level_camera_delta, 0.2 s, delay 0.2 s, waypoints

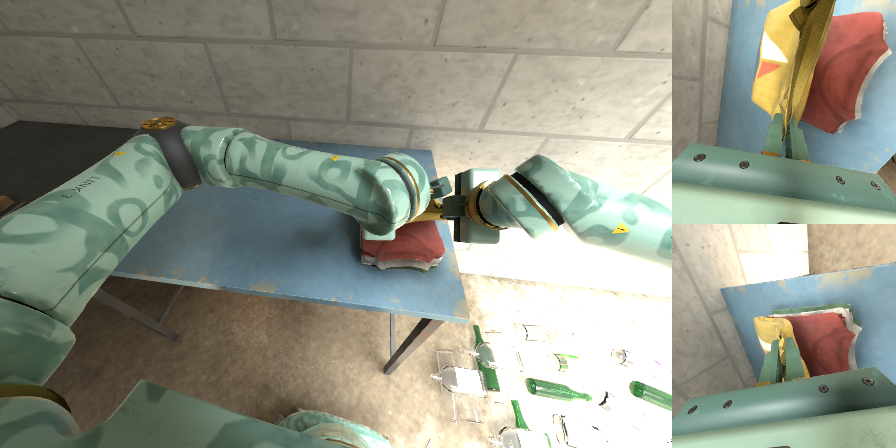R 220 334 322, 1 77 64, -3 64 -77, 7. L 78 333 329, 11 76 64, -1 65 -76, 7. Base. Camera 1300, 0 76 65, 100 0 0

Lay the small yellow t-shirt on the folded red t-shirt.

R500505498500500500499 L500503499500500500499 B500500500
